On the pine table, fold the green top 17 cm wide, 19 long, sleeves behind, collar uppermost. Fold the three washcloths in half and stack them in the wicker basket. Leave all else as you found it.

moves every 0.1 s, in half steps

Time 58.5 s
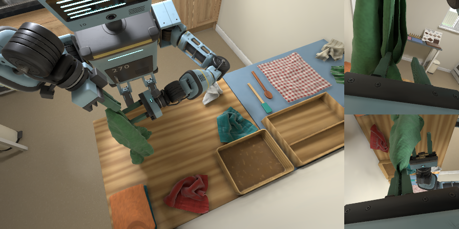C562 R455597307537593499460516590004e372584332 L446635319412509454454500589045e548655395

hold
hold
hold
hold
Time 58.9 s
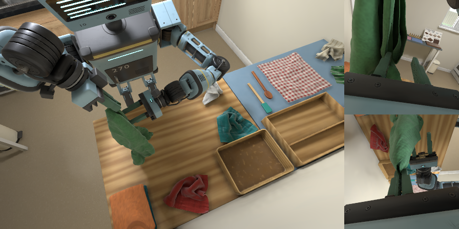C562 R455597307537593499460516590004e372584332 L446635319412509454454500589045e548655395

hold
hold
hold
hold
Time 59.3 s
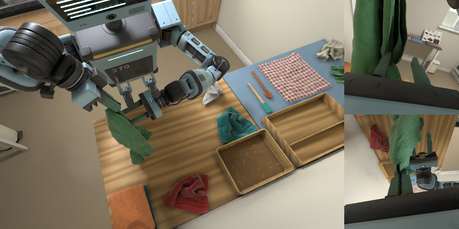C562 R455597307537593499460516590004e372584332 L446635319412509454454500589045e548655395

hold
hold
hold
hold
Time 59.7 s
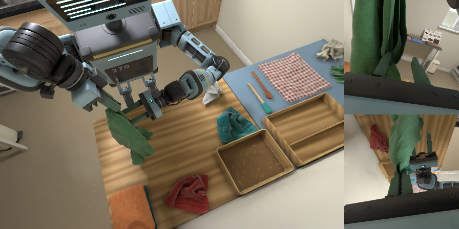C562 R455597307537593499460516590004e372584332 L446635319412509454454500589045e548655395

hold
hold
hold
hold
hold
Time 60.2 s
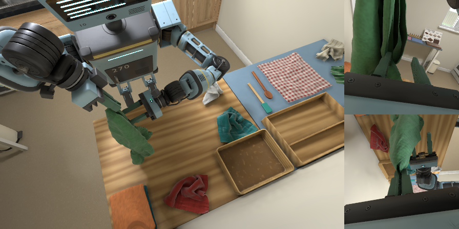C562 R455597307537593499460516590004e372584332 L446635319412509454454500589045e548655395

hold
hold
hold
hold
L502504494
